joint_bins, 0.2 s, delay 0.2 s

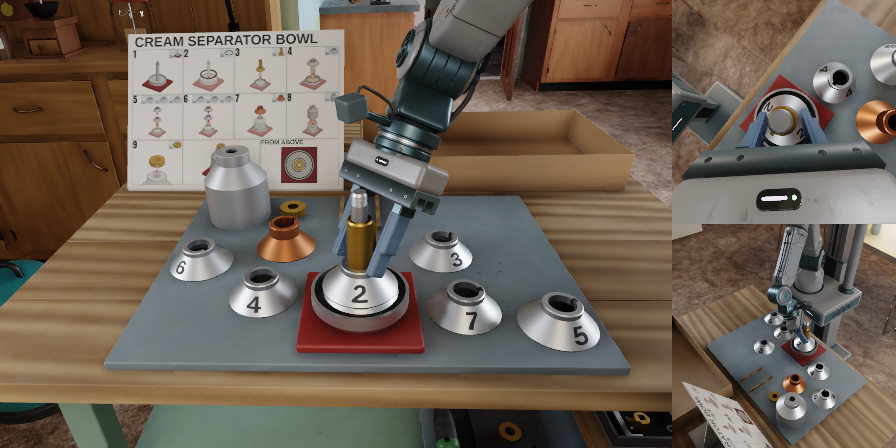R joints -31 24 -1 113 36 56 54, 379 311 96, -34 37 -87, 74 67 0, 48. Torso joints 459. Base. Camera -69 308 393, 87 6 -50, 5 -100 -3

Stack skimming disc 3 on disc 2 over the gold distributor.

131 128 126 125 126 132 126 143 128 128 128 128
